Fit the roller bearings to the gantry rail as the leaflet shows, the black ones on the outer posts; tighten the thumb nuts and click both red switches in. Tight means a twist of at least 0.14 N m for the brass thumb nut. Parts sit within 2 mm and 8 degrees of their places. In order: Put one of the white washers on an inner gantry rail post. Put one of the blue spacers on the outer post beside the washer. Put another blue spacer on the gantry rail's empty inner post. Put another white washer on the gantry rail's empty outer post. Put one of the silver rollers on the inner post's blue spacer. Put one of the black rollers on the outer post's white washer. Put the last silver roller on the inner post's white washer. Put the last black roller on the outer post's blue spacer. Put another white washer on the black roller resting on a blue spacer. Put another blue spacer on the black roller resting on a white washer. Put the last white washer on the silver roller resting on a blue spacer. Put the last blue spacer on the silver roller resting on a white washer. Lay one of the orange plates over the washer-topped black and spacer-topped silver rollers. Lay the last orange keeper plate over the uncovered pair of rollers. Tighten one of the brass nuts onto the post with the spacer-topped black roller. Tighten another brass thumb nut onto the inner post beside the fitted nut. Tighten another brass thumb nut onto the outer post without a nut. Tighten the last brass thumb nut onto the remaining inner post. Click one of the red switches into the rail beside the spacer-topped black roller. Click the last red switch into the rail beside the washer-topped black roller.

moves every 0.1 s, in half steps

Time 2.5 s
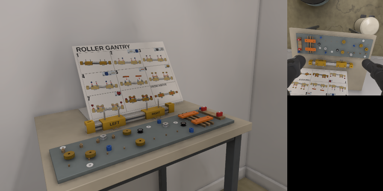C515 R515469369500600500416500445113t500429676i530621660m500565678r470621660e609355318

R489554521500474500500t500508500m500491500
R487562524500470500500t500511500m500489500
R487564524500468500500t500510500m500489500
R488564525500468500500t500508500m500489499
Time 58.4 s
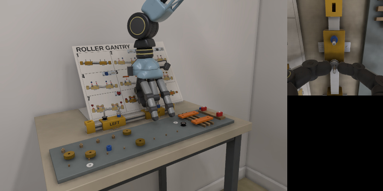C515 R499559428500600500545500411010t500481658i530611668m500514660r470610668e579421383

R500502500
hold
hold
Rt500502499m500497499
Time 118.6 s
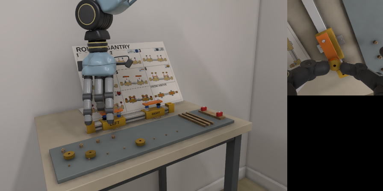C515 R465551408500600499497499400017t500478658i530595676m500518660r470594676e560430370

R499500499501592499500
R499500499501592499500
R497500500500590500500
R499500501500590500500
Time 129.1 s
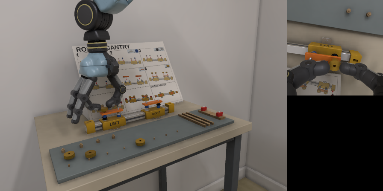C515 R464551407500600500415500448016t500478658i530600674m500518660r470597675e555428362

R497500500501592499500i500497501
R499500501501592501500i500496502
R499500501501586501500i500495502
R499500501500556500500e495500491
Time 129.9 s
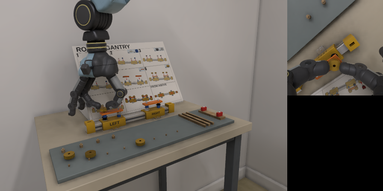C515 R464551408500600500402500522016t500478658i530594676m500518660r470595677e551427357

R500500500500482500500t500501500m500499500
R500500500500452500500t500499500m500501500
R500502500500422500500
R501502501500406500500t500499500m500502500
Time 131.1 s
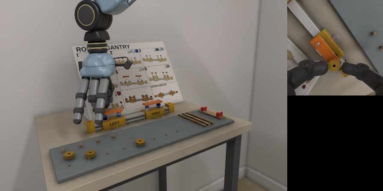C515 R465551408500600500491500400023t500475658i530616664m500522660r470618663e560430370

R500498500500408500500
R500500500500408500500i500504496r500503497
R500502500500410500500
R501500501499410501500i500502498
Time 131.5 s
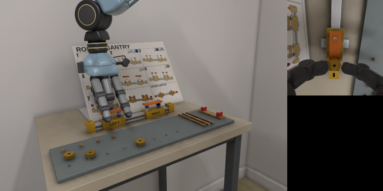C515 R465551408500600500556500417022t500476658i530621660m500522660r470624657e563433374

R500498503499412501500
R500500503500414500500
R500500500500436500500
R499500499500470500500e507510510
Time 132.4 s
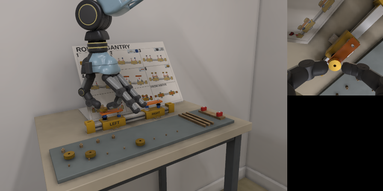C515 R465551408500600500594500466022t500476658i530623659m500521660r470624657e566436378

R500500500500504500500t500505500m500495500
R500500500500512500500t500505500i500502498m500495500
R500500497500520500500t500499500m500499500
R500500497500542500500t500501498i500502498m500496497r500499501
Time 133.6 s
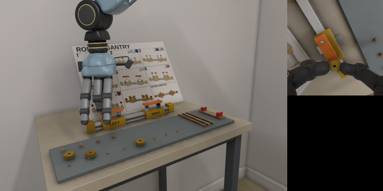C515 R465551408500600500490500401017t500478658i530608670m500518660r470608669e560430370

R497500500500592500500i500494504r500492505
R497500500500592500500i500493504r500492504
R497500500500592500500r500492504e485496481
R497500500501592499500
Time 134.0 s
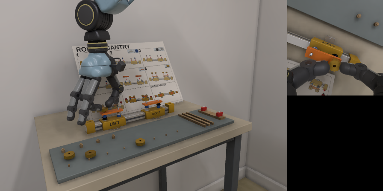C515 R465551407500600500436499423017t500478658i530602673m500518660r470599674e557428365

R497500500501592499500i500498501r500496502
R497500500500592500500
R499500501500592500500
R499500501500592500500
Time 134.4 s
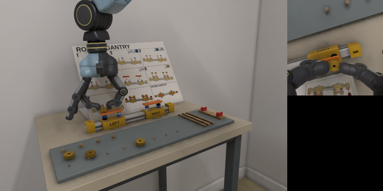C515 R464551407500600500401500490017t500478658i530600675m500518660r470595676e553427359

R499500501503570500500
R499500501501532501500
R499500501500506500500
hold
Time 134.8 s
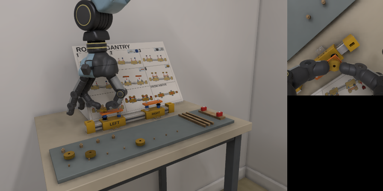C515 R464551408500600500402500522017t500478658i530599675m500518660r470595676e551427357

hold
Ri500499500m500493497
R500500500500494500500t500503499m500497499
R500500500500482500500t500499500i500501500m500501500
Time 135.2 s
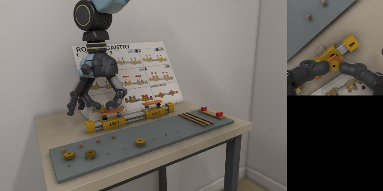C515 R464551407500600500402500521017t500477658i530598675m500517660r470595676e551427357

R500500500500452500500
R501500499500422500500t500499500
R503500500500406500500t500499500m500502500
R503500500500404500500t500498500i500506496m500504500r500509496
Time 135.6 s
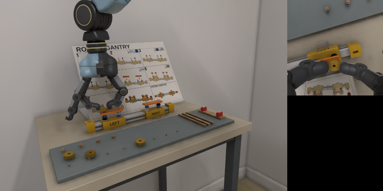C515 R464551407500600500404500472019t500476658i530600675m500519660r470594676e554427360

R501500499500406500500t500499500i500512493m500503500r500517491
R501500499500408500500i500513491r500517490
R503500500500408500500i500511492r500516489
R501500501499408499500i500507494r500514489
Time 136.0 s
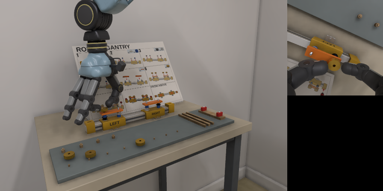C515 R465551407500600500444500417023t500475658i530611668m500521660r470613666e557428366

R501500501499410499500t500501500i500508494r500511492
R500500500499410501500
R501500501499410501500i500506495r500503498
R501500501500408500500i500505496
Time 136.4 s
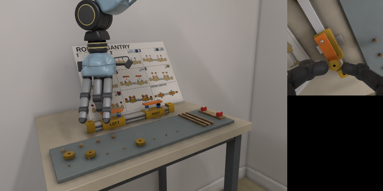C515 R465551408500600500508500400022t500476658i530618663m500521660r470625657e561431371

R500500500500408500500i500505496e518518527
R500500500499410501500i500508493
R503500503499412501500i500505496
R500500503500412500500i500503497
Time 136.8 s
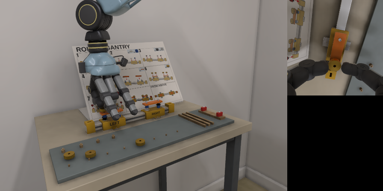C515 R465551408500600500569500427022t500476658i530624658m500521660r470624658e564434376

R500500500500412500500r500501499
R500500500500434500500
R500500500500470500500
hold
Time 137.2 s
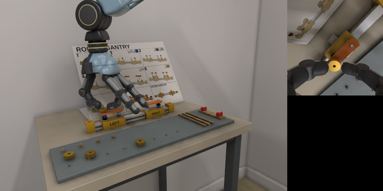C515 R465551408500600500594500465022t500476658i530624657m500521660r470623658e565437378

hold
hold
R500498500500502500500t500504500m500496500
R500498500500506500500t500505500m500495500
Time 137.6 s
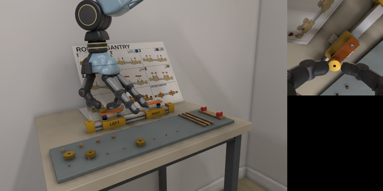C515 R465551408501600500594499465018t500478658i530625657m500520660r470623658e565437378

R500500500500514500500t500505500m500495500
R501500499500528500500t500500499m500499500
R501502499500552500500t500501498i500499501m500496498r500501499
R501502499500576500500t500503497i500493506m500494496r500497502
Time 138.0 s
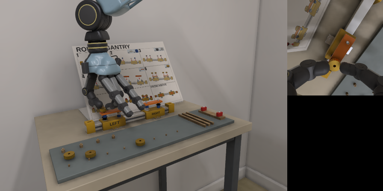C515 R465551408500600500580500439017t500478658i530624658m500518660r470623659e565435377

R499500499500588500500t500505497m500492496r500493506
R499498499500590500500i500492506r500491507
R499498499500588500500i500492506r500493505
R499500499501590499500i500492506r500494504
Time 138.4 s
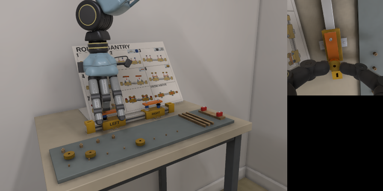C515 R465551408500600499526499403017t500478658i530614666m500518660r470611668e562432373

R499500499501592499500i500492505r500494504
R499500499501592499500i500492505r500493504
R499500499500592500500i500492505e488490481
R497500500500592500500i500492505r500495503
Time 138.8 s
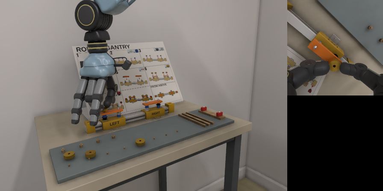C515 R465551407500600500466500406017t500478658i530605671m500518660r470604672e559430368

R497500500500592500500i500492504r500495503
R497500500501592499500
R497500500501592499500
R497500500501592501500i500497501r500499500
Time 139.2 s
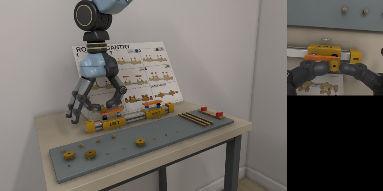C515 R464552407500600500410500456017t500478658i530597675m500518660r470600675e555428363

R499500501501592501500
R499500501500592500500r500499500
R499500501500586500500r500497501
R499500501500556500500
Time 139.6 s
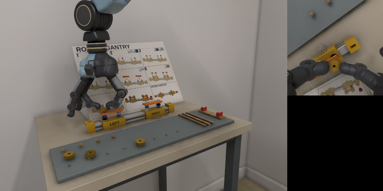C515 R464552408499600500402500518017t500478658i530595676m500518660r470597675e552427358

Rr500497501
hold
hold
R500500500501494499500t500503499m500496499
R500500500501482499500t500500501m500499500r500501500
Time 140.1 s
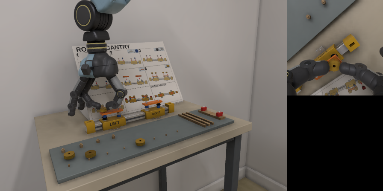C515 R464552408500600500402500521017t500478658i530595676m500518660r470595676e551427357

R500500500500452500500t500499500m500501500
R501500499499422501500
R501500499500406500500t500499499m500502500
R501500499500404500500t500498500m500502500
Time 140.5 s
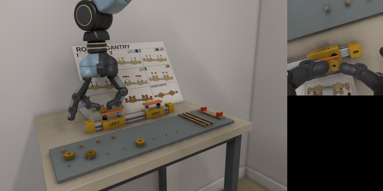C515 R464551407500600500404500472018t500477658i530595676m500518660r470596676e554427360

R501500499500406500500t500499500i500514493m500503500r500514492
R503500503500406500500i500520489r500517490
R501500501500408500500i500519488r500516490e522512532
R501500499499410499500i500515489r500515489
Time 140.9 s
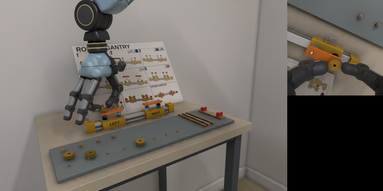C515 R464551407500600500444500417022t500476658i530613666m500521660r470611667e558429366

R503500500499410499500i500511492r500512491
R501498501499410501500i500507494r500509493
R501500501499410501500i500503497
R501500501500408500500i500503498
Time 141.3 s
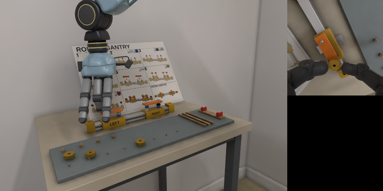C515 R465551408500600500508500400022t500475658i530621661m500521660r470624657e561431372

R500500500500408500500t500501500i500503497
R500500500500410500500i500503497
R501500504499410501500
R500500503499412501500
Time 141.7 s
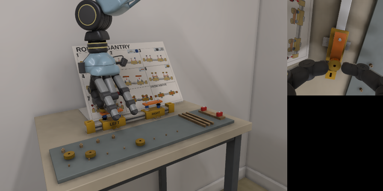C515 R465551408500600500569500427022t500476658i530624657m500521660r470624657e564434376

R500500500500414500500
R500500500500436500500
R499500499500470500500
hold
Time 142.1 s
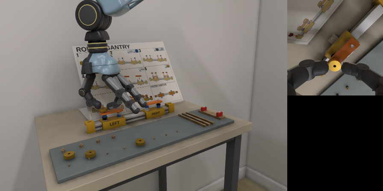C515 R465551408500600500594500465022t500476658i530624657m500521660r470624657e565437378

R500500497500500500500
R500500500
hold
R500500500500502500500t500504500m500496500
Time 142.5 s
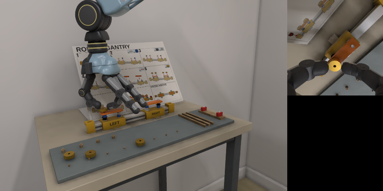C515 R465551408500600500594500465022t500476658i530624657m500521660r470624657e565437378

R501500499500504500500t500505500m500495500
R501498499500510500500m500495500
R500500500500520500500t500500499m500499499
R500500500500542500500t500502498i500498502m500496498r500498501
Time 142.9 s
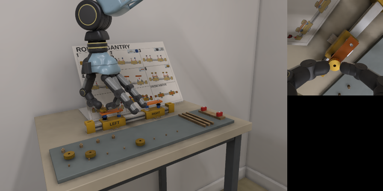C515 R465551408500600500591500458017t500478659i530624657m500519661r470624657e565436378

R501500499500568500500t500504497i500493506m500494496r500494505
R500500497500584500500m500492496r500493506
R500500497500588500500i500492506r500492506e489488486
R500500497500590500500t500505497i500492506r500492506
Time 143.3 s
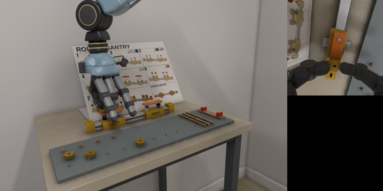C515 R465551408500600499554500416017t500478658i530617663m500518660r470617663e563433375

R499500499501590499500i500492506r500492506
R497500497501588499500i500492505r500492505
R497500497500588500500i500492505r500492505
R499500499500590500500i500492505r500492505
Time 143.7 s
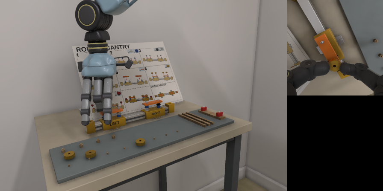C515 R465551408500600500491500400017t500478658i530607670m500518660r470607670e560430370

R499500499500592500500i500492505r500492505
R497500500501592499500
R497500500500592500500
R497500500500592500500
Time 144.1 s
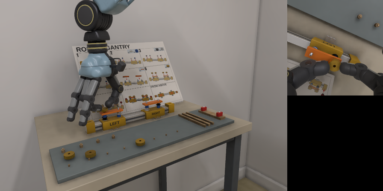C515 R465552407500600500430500428017t500478658i530599675m500518660r470599675e557428365

R497500500500592500500
R497500500501592499500e487496477
R499500501501594499500
R497500503500594500500
